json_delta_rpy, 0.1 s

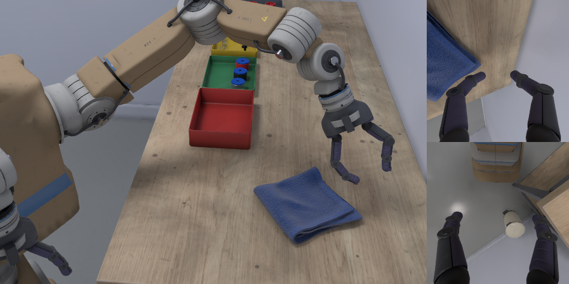R 283 22 968, 0 0 -100, 0 100 0, 126, tips 0 -74 146, 0 74 147. L 468 646 1009, 51 18 -84, 54 69 48, 45, tips 0 31 146, 0 -31 147. Camera 851 -51 1603, -63 51 -58, 63 78 0

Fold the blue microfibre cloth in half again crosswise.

{"left": {"position": {"x": -1.1, "y": -2.0, "z": -1.5}, "rotation": {"roll": -1.4, "pitch": -0.1, "yaw": 3.4}, "grip": 0.37}}
